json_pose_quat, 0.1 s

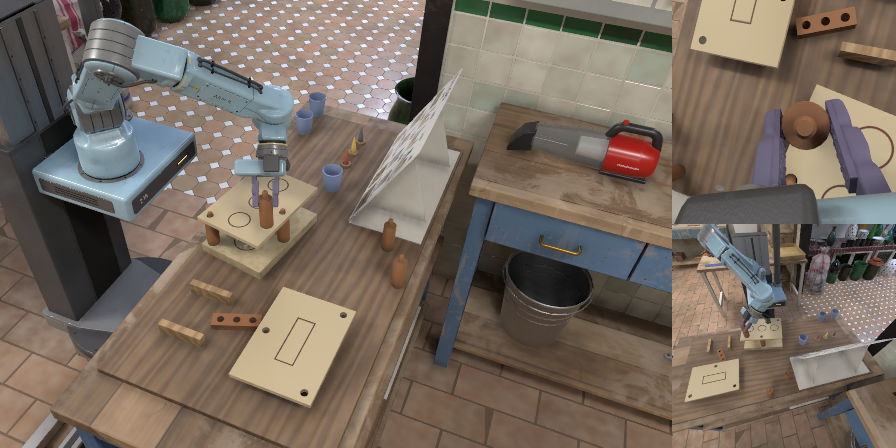R 589 -115 218, 27 -62 -74, -92 -40 -1, 29. Base. Camera 1038 -972 1049, -25 69 -68, 93 37 4
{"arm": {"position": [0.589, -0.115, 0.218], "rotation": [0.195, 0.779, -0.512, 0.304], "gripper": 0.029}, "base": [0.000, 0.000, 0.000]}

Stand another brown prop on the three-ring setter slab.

{"arm": {"position": [0.533, -0.117, 0.222], "rotation": [0.212, 0.748, -0.559, 0.288], "gripper": 0.023}}
